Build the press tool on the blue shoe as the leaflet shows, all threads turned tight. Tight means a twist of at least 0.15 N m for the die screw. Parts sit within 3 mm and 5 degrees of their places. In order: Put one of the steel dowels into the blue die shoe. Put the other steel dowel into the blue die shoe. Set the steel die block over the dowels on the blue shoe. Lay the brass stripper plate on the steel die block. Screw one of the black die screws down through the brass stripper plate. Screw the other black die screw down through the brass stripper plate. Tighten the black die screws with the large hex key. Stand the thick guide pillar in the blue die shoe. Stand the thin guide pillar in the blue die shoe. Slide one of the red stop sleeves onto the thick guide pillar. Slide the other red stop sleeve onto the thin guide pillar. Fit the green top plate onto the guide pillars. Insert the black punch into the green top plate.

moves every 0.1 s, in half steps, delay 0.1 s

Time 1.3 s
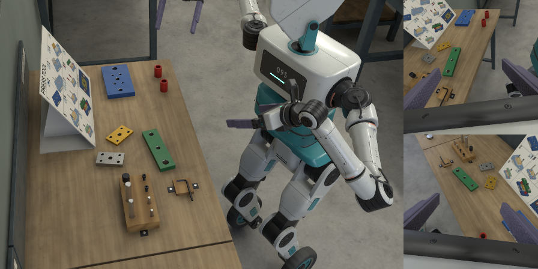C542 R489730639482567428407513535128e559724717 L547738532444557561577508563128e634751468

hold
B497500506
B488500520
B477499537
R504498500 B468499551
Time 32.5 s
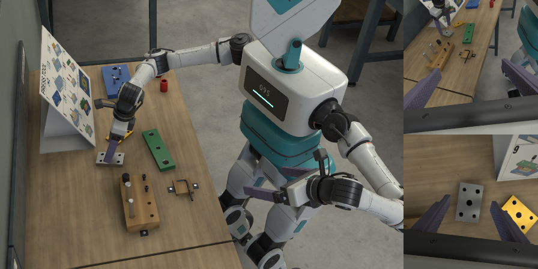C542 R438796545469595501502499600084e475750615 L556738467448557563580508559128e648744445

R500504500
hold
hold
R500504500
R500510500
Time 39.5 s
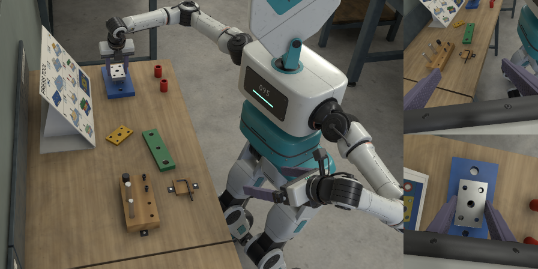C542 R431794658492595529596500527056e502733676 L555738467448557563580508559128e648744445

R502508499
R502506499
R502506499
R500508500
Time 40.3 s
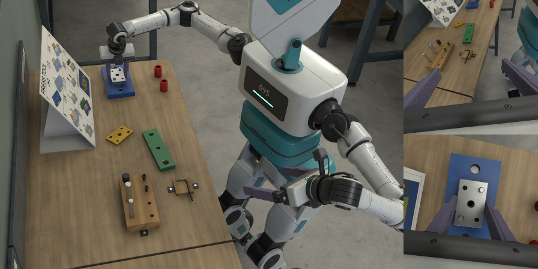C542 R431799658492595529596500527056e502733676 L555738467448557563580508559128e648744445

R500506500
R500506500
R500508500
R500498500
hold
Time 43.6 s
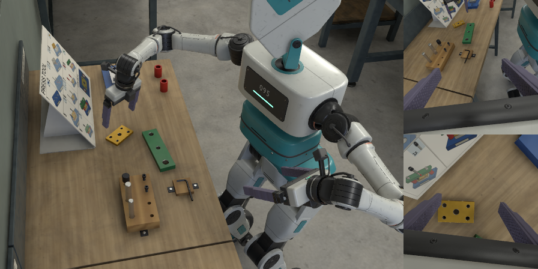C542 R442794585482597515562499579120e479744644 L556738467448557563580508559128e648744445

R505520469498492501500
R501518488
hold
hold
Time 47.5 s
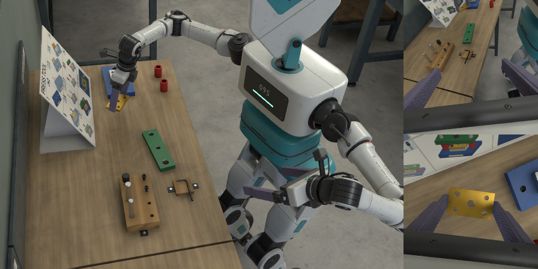C542 R438789608478598505526501597091e490738665 L556738467448557563580508559128e648744445

R481480621503462501500
R484486622502462499500
R484490622501462502500
R485496615501464502500e558480535
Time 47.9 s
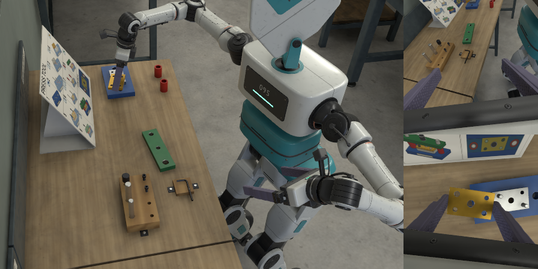C542 R434786635478597499498500600091e507729680 L555738467448557563580508559128e648744445

R488500603503468501500
R490506578503476501500
R494512554502484499500
R496514530502490499500
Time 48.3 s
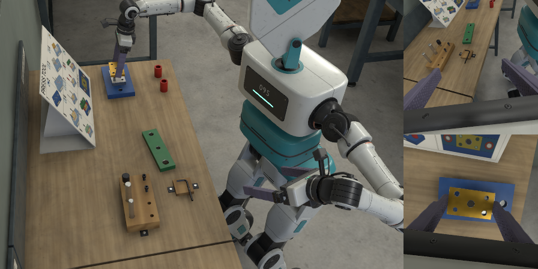C542 R432787655478597495477500597091e516726685 L556738467448557563580508559128e648744445

R499512512
R501506502
hold
hold
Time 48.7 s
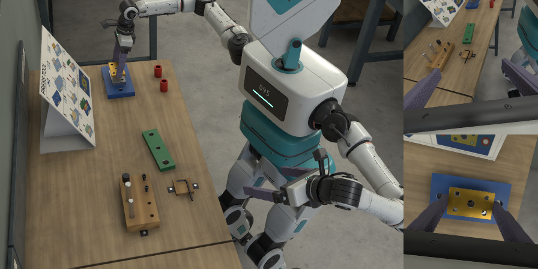C542 R431790658478597495474499596091e517726686 L555738467448557563580508559128e648744445

hold
R500502500
R500506500
R502508499
R502508499
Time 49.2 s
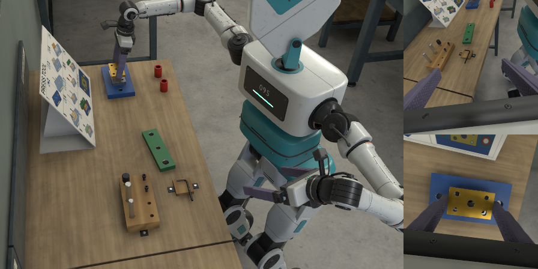C542 R431791658478597495474499596091e517726686 L555738467448557563580508559128e648743445

R500508500
R500508500
R502510499
R502510499
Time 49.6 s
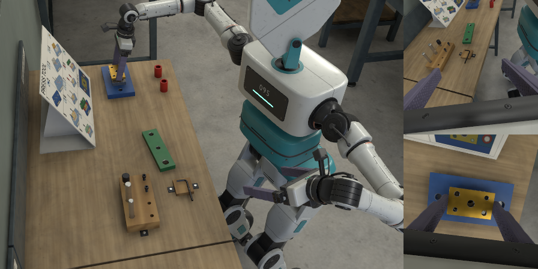C542 R431794658478597495474500596091e517725686 L555738467448557563580508559128e648743445

R500508500
R500508500
R500508500
R502506499
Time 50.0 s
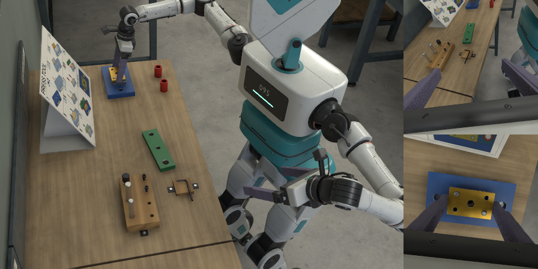C542 R431796658478597495474499596091e517725686 L555738467448557563580508559128e648743445

R500506500
R500508500500500500500
R500510500
R500500500
hold
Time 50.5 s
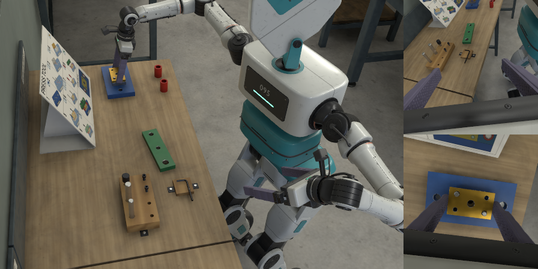C542 R431796658478597494474500596091e517725685 L556738466448557563580508559128e648743445

hold
hold
hold
hold
hold
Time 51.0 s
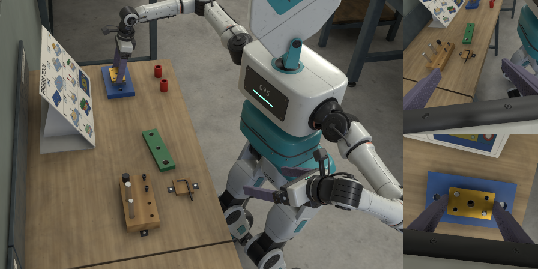C542 R431796658478597494474500596091e517725686 L556738467448557563580508559128e648744445

R500502500500500500512
hold
hold
hold
hold
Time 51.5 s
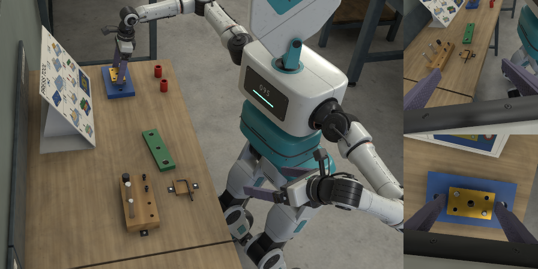C542 R431797658478597494474500596103e517725686 L556738467448557563580508559128e648744445

hold
R500490500
R501482497
R504474485500496500500
R510470469501494497494
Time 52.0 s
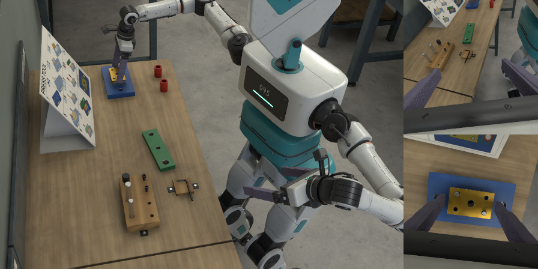C542 R431795657478597494474500596103e517725686 L556738467448557563580508559128e648743445

R517470441501488497500
R523476417500484496487
R528484394502480495500
R532492379502478495493
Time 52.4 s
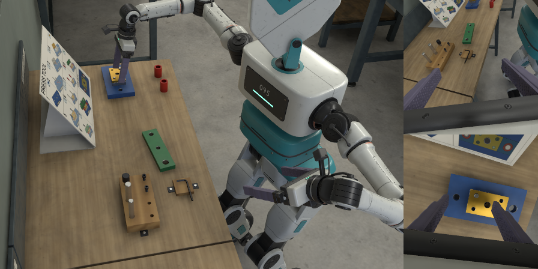C542 R435789645481598493466500594090e515726684 L556738467448557563580508559128e648743445

R535496376502476495500
R535496376502476495494
R534494374502476495500
R534494374502476495493
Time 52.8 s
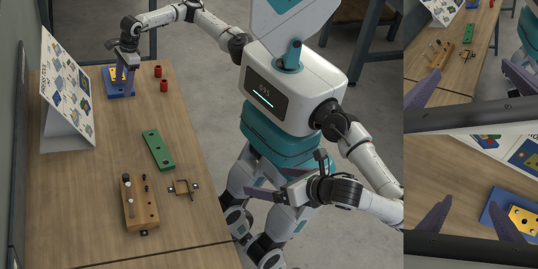C542 R442787618485599492450499586077e503731678 L556738467448557563580508559128e648743445

R535496376504476494500e430526429
R535494376504476494493
R534494374502476495500
R535496376502476495493
